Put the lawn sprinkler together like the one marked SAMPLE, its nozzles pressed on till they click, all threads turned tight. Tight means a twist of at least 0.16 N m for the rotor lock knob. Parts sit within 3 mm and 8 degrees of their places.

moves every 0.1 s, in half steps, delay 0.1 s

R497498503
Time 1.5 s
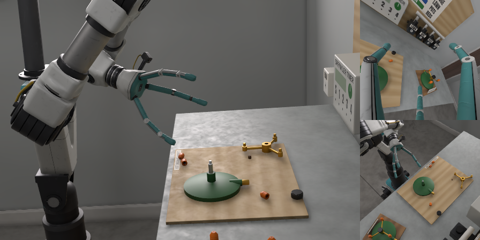C520 R495605565584531456461480410175t500404700i583548700m417548700e468525539

B498504500
B494515500
B488530500
R495496515 B483543500
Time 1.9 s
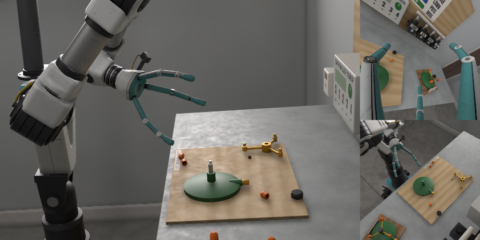C520 R494606567584532456461480410175t500404700i583548700m417548700e467525542

B480552500
B479554500
B479551500
B482543500
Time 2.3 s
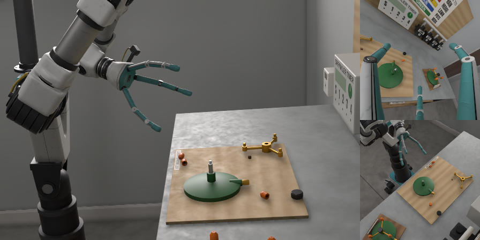C520 R486605589584531456461479410175t500404700i583548700m417548700e459525565

B487532500
B492518500
hold
hold
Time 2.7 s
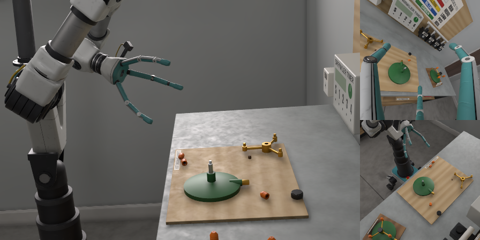C520 R479605605584531456461479411175t500404700i583548700m417548700e452526576

hold
hold
hold
hold
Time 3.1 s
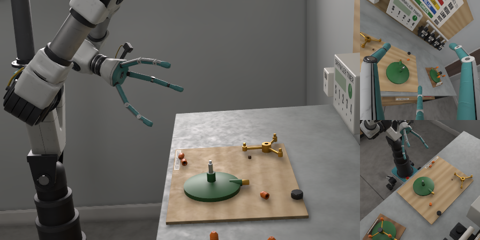C520 R480606601584531456461480410175t500404700i583548700m417548700e452526575

hold
hold
hold
hold
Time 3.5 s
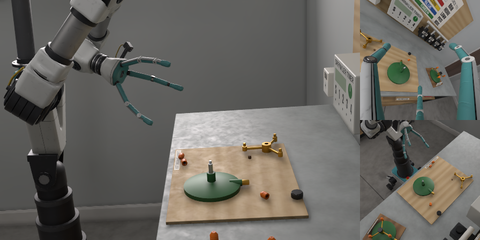C520 R480605603584531456461480410175t500404700i583548700m417548700e452525576

R501502504500500502500t500502500i498499500m502499500e495496495
R508508509501498504500t500508500i493496500m507496500e489492494
R522522518504496509500t500512500i490494500m510494500e482486492
R538536526506492517500t500511500i490495500m510495500e479486480
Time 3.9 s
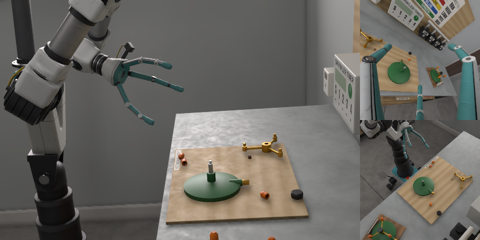C520 R480606603584532456461479410172t500407700i580546700m420546700e451525576

R562554540510488528500t500511500i491495500m509495500e499508459
R582568550512484536500t500511500i491495500m509495500
R604576557513480540500t500511500i491494500m509494500
R618578563513478542500t500511500i491494500m509494500
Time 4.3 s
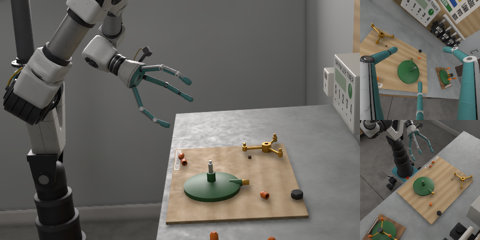C520 R490616609581546463469479407142t500423700i567539700m433539700e451525572

R627572567513476542500t500511500i490494500m509494500e561592423
R631566568513474542500t500511500i490495500m510495500
R637562567511474543500t500511500i490495500m510495500
R643558565511472543500t500511500i490494500m510495500
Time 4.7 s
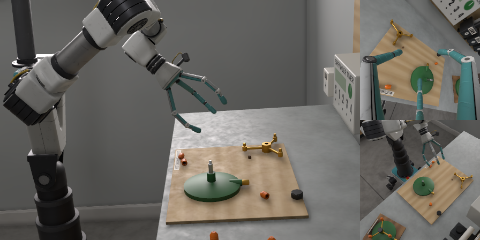C520 R514633623567571478490480403109t500440700i553531700m447531700e462540560

R645554565509470543500t500511500i490494500m510494500
R645550563508468545500t500512500i490494500m510494500
R633548557506468548500t500512500i490494500m510494500
R622548553504466548500t500505500i490494500m510494500
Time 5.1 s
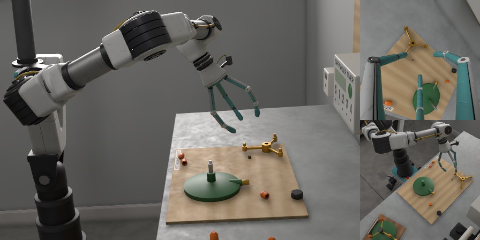C520 R538644635547588491511484402080t500455700i541523700m459524700e473557560

R600548544505464550500t500508498i489494498m511494498
R577550536503462551500t500501500i499500500m501499500
R547548527502466547500t500504499i495497499m505497499
R520542518500470539500t500500501i502501501m498501501
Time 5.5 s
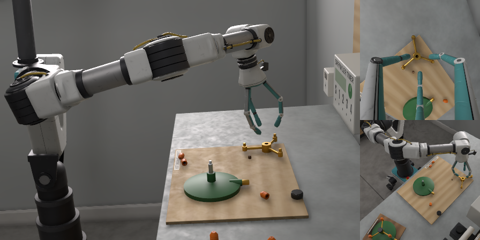C520 R554654642517598499535493407062t500462699i532519699m468519699e482574573

R502530510500478527500
R493518506499486516500
hold
R494502501500498502500
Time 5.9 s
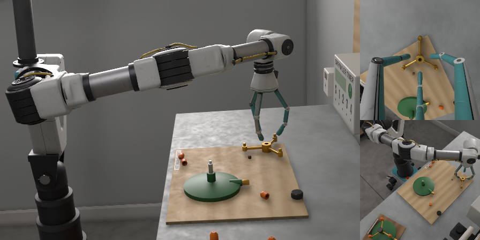C520 R554660644500600500547500412062t500462700i532519700m468519700e485584585

hold
hold
hold
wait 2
R497496505
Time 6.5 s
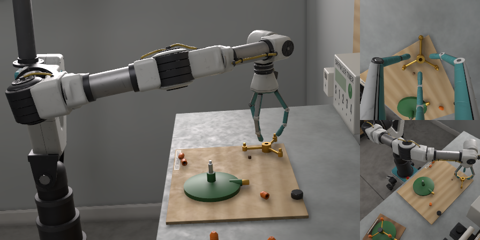C520 R554660644500600500548500412062t500462700i532519700m468519700e485585586

hold
R495496505
hold
hold
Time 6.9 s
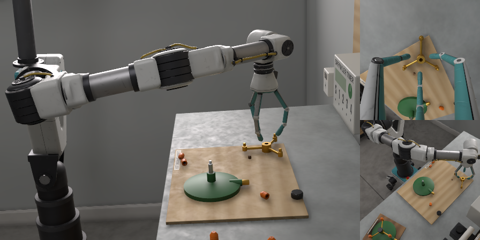C520 R553660644500600500548500412062t500462700i532519700m468519700e485584586

hold
R498500500t500503500i497498500m503499500
R498506500t500505500i495497500m505497500
R500518498500502500500t500505500
R499530496t500505500i495497500m504497500
R499538496t500505500i495497500m505497500
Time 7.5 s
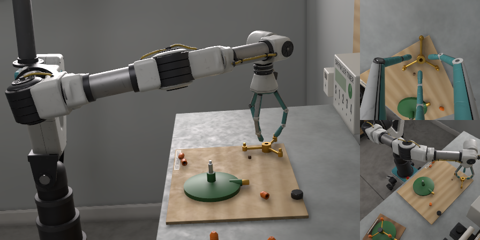C520 R554661644500600500548500412053t500467700i528516700m472517700e485585586

R497538497t500505500i495497500m505497500
R498530498t500505500i495497500m505497500
R498518500t500505500i495497500m505497500
Rt500505500i495497500m505497500
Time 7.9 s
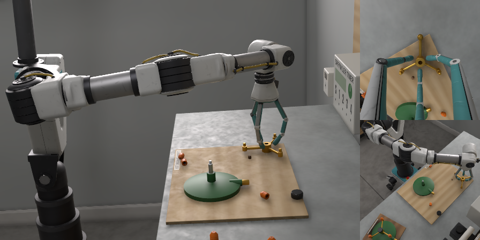C520 R554668643500600500547500412040t500473700i522513700m477513700e486589585

Rt500505500i495497500m505497500
Rt500505500i495497500m505497500
Rt500505500i499500500m501500500
Rt500501499i498499499m502499499
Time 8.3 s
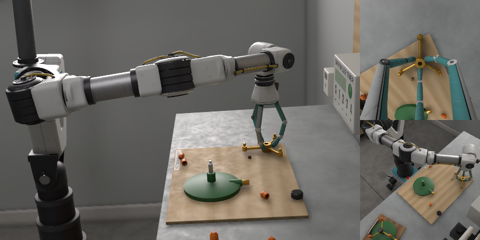C520 R554669643500600500547500412028t500480700i517510700m482510700e486589585

Rt500510497i485492495m514492495
Rt500520492i473484488m527484488
Rt500528489i464479482m536480483
Ri465481483
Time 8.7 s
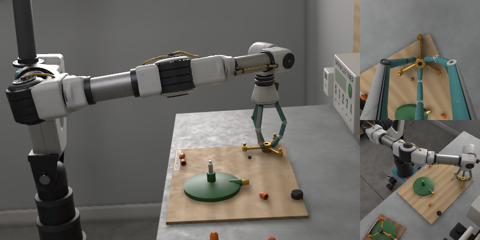C520 R554669643500600500547500412024t500482699i516509699m483509699e486589585

Rt500525491m536480483
R498494500t500524491i465482483
R496488499
R490470494500496500500
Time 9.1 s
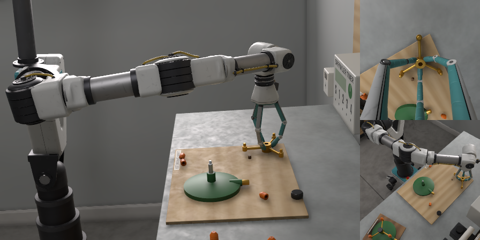C520 R554669643500600500547500412023t500484698i516508699m483510699e486589585

R483448485500488500500
R469426468500478500500i464483483
R453408451500468500500
R433406428500460500500e476440397
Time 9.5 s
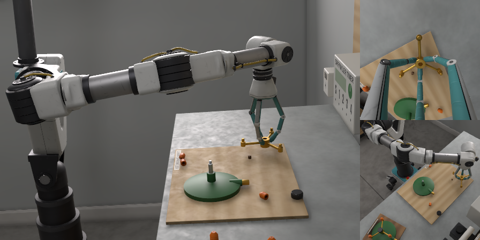C520 R552664641500600500551500414023t500484698i516508699m483510699e485585580

R419412411500454500500e463442375
R406428396500450502500e452458361
R397444385500448502500e443474357
R392460380500448502500e432484357
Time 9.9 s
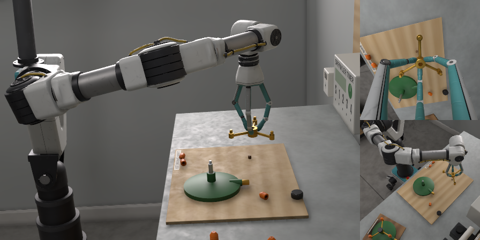C520 R539647626501600500573499432023t500484698i516509699m483510699e479574558

R392472380500446502500
R395484383498444502500t500523492i463484483m536480483
R398498389498442502500
R414506404498446502500
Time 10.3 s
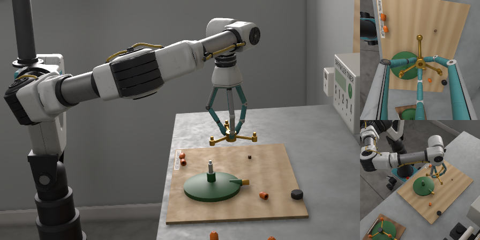C520 R521641604501600501591499459023t500484698i515509699m483510699e466572533

R431510425498452502500
R453510451498462502500m537482483
R472508473498474502500
R485504489
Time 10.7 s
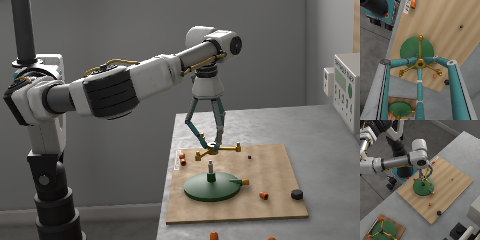C520 R508643589501600501599500489023t500484698i515510699m483510699e454576518

hold
hold
hold
R498496502
R498496502500498500500
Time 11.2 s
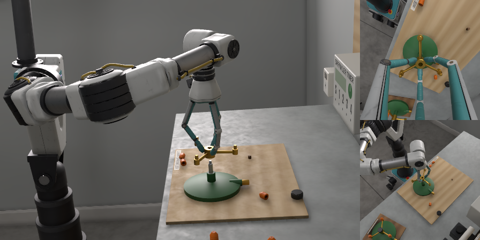C520 R506644587500600501600500494023t500484698i515510699m483510699e453577516

hold
Rt500521492m538482482
hold
hold
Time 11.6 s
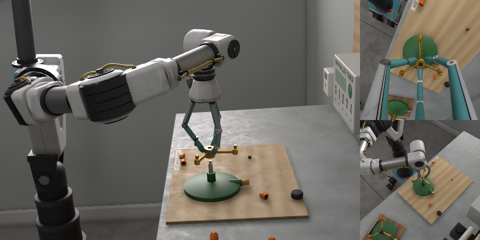C520 R506644587499600501600501495023t500484698i515510699m483510699e453577516

R497498503500502498500
R495504503499502494500
R495508503498502492500t500521493i463485483
R493508504496502493500
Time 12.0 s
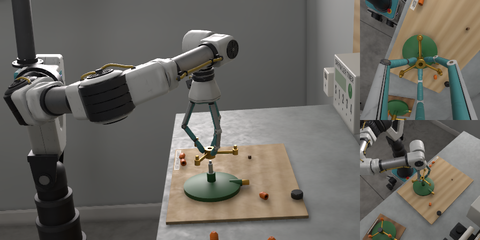C520 R506645587501600501600499494023t500484698i515510699m483511699e453577516

R495510503497502495500
R497510503
R497510503500502498500e495502495
R498510502e494504493
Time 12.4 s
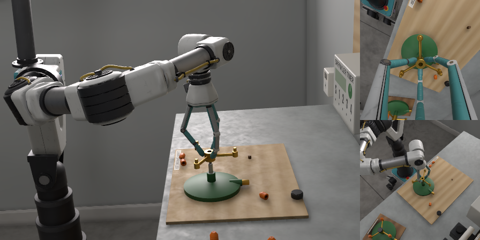C520 R506647587504600499600496493023t500484698i515510699m483511699e452578515

R498510502e495500495
R498510502e497504497
R498510502e497508495
R497510503
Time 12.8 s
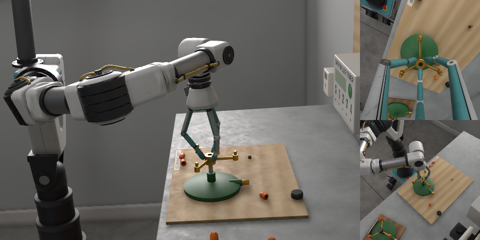C520 R506650587505600499600495493023t500484698i515510699m483511699e452578515

R498510500
R498508500
R497510503
R497510503t500520493i462485482m539482481
